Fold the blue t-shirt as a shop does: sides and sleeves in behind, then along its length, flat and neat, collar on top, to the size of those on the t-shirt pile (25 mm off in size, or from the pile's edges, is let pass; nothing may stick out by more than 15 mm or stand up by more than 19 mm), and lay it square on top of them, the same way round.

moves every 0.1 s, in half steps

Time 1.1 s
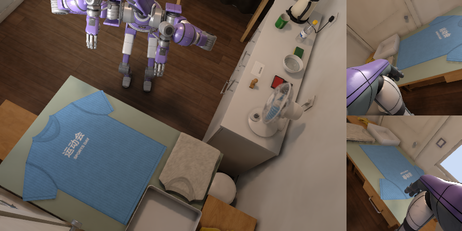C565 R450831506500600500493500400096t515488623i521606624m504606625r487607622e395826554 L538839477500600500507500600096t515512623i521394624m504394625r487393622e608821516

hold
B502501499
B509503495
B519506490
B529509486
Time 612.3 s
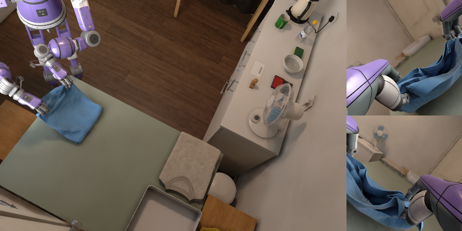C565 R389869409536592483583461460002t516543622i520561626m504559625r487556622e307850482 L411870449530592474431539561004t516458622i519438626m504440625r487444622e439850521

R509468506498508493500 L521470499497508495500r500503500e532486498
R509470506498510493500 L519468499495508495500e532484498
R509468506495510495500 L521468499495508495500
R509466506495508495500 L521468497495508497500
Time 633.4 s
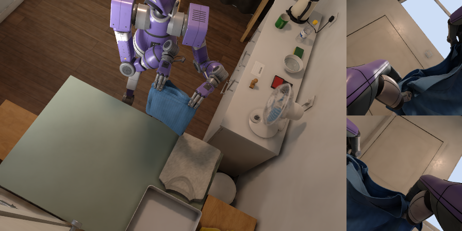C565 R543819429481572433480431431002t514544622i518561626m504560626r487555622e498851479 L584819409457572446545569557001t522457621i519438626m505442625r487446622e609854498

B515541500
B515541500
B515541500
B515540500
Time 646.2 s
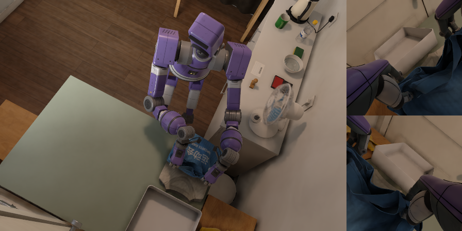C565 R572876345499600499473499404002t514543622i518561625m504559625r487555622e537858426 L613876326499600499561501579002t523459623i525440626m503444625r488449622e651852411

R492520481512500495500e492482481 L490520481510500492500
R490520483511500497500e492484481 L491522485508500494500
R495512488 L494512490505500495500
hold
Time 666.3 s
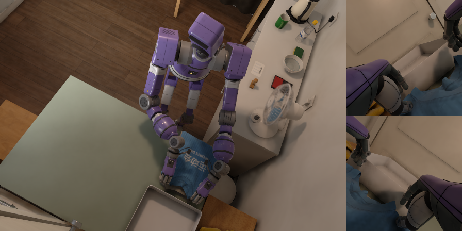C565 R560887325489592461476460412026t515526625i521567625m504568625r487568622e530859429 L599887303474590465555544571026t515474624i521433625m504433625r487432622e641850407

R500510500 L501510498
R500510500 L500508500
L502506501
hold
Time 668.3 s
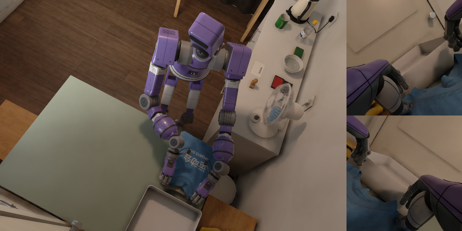C565 R560888325489592461475460412025t515527624i521567625m504568625r487568622e530860429 L599888303473590465555544571026t515474624i521433625m504433625r487432622e640849407

R500504500 L500506500
R498506499
R497506497t499497500 L503506497
R494506492t499496500 L506506493
R492506490 L506506491t498504501
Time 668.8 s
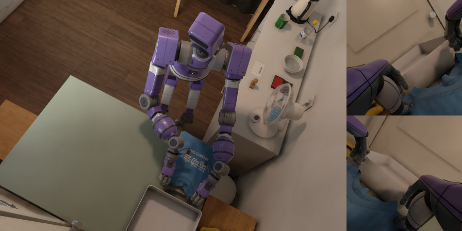C565 R560889325489592461475460412026t515526624i521567625m504568625r487568622e530859429 L600888302473590465555544571026t516473624i521433625m504433625r487432622e640849407

R492504490 L506504491
R492506492 L508504492
R492506492 L508504492
R490504491t499498501 L508506492t496504501
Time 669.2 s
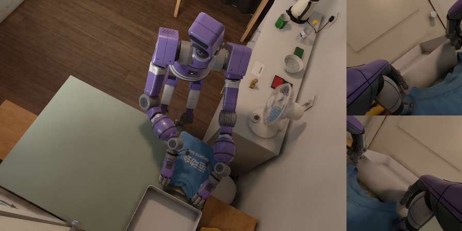C565 R559889323489592461476460412027t515525624i521567625m504568625r487568622e530859428 L601888301473590465555544571026t516474624i521433625m504433625r487432622e640847405

R490504489 L506504493
Rt499499501 L505504495
hold
Rt499500500 Lt496503500
Rt499500500 Lt495503500
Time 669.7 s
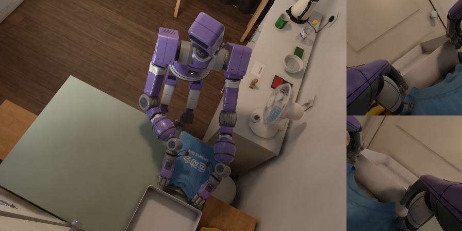C565 R558889322489592461476460412027t515525625i521567625m504568625r487568622e530858428 L601888300473590465555544571026t515474625i521433625m504433625r487432622e640846404

hold
Rt499500500
hold
hold
hold
Lt497504500
Rt499500500
hold
hold
Rt500501500
Lt497504501
hold
hold
Rt500499500
Lt498504500
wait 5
Lt498504501
hold
hold
L502504499500500500500
hold
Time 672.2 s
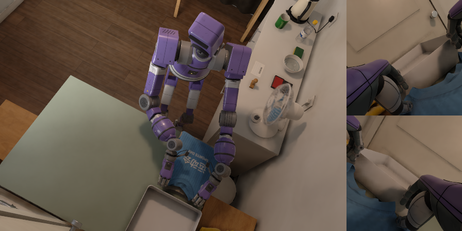C565 R558889322489592461475460412026t515527624i521567625m504568625r487568622e530858428 L601888300473590465555544571026t515474625i521433625m504433625r487432622e640846404

hold
hold
Rt500499500
hold
hold
Lt497503500
hold
hold
hold
Rt499498500
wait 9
Rt499499501
hold
hold
Rt500499500
hold
hold
hold
hold
R500490500 L502494501
R499476504502500499500t500495500i500503500m500503500r500503500 L501482502502500499500t497506501i500497500m500497500r500497500
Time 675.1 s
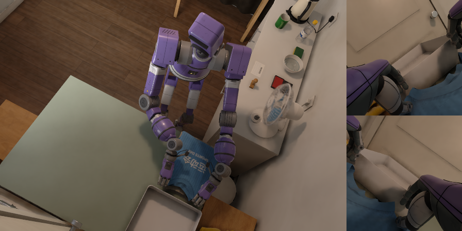C565 R558888323489592462475460412026t515526624i521567625m504568625r487568622e530858428 L601888300473590465555544572028t514475624i521433625m504433625r487432622e640846405

R500456508507498498500t500494500i500505500m500504500r500505500 L505460505505500495500t498508500i500495500m500495500r500496500
R500442516513494497500t500498500i500502500m500502500r500502500 L510442511511500490500t500504500i500497500m500497500r500498500
R497440536517486496500t500496500i500506500m500505500r500505500e462484496 L517436523516502488500t502503499i500494500m500495500r500495500
R494450556519480497500t500499500i500502500m500503500r500502499e447490507 L520444534518506486500t502499500i500498500m500498500r500498500
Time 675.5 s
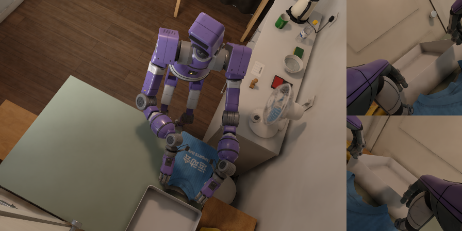C565 R557877328493595470481469407036t515521624i521573625m504572625r487573622e525856427 L604876304480594474558533574039t514481624i521427625m504427625r487427622e644846405

R491456566521476497500t500493500i500507500m500507500r500507499 L521448539519508484500t502504500i500493500m500493500r500493500
R490458570523474498500t500498500i500501500m500502500r500502500 L521450540521510483500t501501500i500498500m500497500r500497500
R492454570521474497500t500493500i500506500m500506500r500507500 L523444539521510483500t501507500i500493500m500493500r500493500
R494458564519476497500t500494500i500506500m500505500r500506500 L521452539519508484500i500495500m500495500r500495500
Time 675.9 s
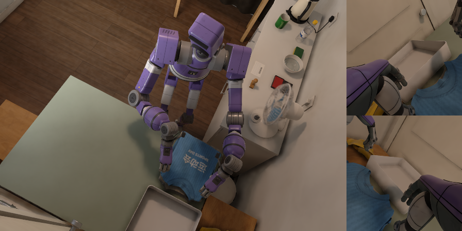C565 R556868343499599483498483401047t515516625i521578625m504578626r487579622e515854429 L609866313490599488566516574049t515485624i521421625m504421626r487421622e650843403

R496476540515484498500m500505500 L512470524513504491500t500505500
hold
R500500500
R501500498500500500500
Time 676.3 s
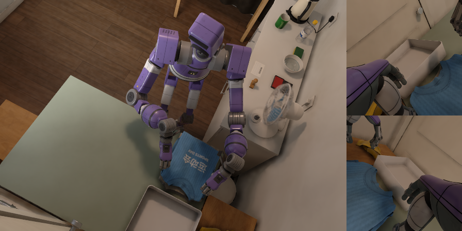C565 R555866347501599488503488401055t515512624i521582625m504582626r487582621e512853430 L610863315493599492567510574055t515488624i521419625m504418625r487418622e651841402

hold
hold
L498500499
R498502499 L498500499
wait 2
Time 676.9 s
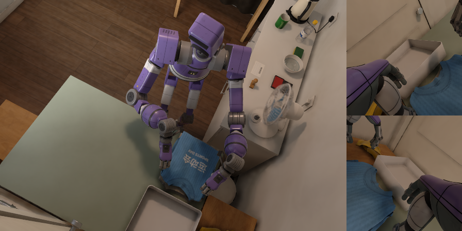C565 R555866347500599488503488401055t515512624i521582625m504582626r487582621e512853430 L610863315493599492567511574055t515488624i521419625m504418625r487418622e651841402

hold
R498490524506490502500t500498500i500502500m500502500r500502500 L505486512503504495500t500502500i500498500m500498500r500498500
R496478548512480503500 L512474524509506490500
R492470562514476504500t500497500i500503500m500504500r500503500 L517464531511506488500t500504500i500496500m500496500r500496500
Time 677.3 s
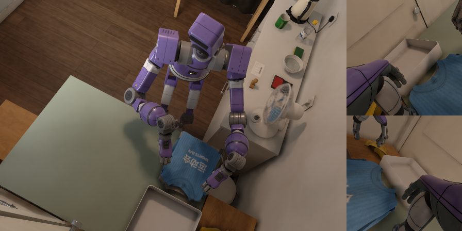C565 R555863353500600493512493401058t515510625i521584625m504583625r487584621e509852431 L612860319497600496569505572058t515490624i521417625m504417625r487417622e652840401

R495474561514476502500m500502500 L515468531513506489500t500502500i500498500m500498500r500498500
R495474561516474502500t500496500i500504500m500504500r501504500 L518466527513506489500t500504500i500496500m500496500r500496500
R495472561516474502500t500497500i500502500m500502500r501502500 L515468529514506487500t500502500i500498500m500498500
R495472561515474504500t500496500i500504500m500504500r500504500 L515468529512506487500t500504500i500496500m500496500r500496500
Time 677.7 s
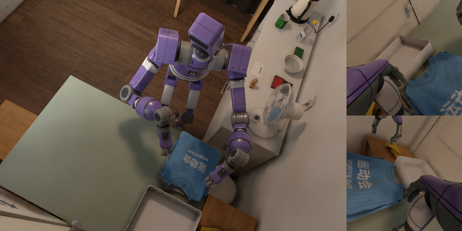C565 R553857366499600503529503404065t515507625i521587625m504587625r488587621e503850432 L615853325506600505572492569065t515493625i521413625m504413625r487412622e654836399

R495474559514476504500 L513470528511506488500
R497484536510484503500 L510480517
hold
hold
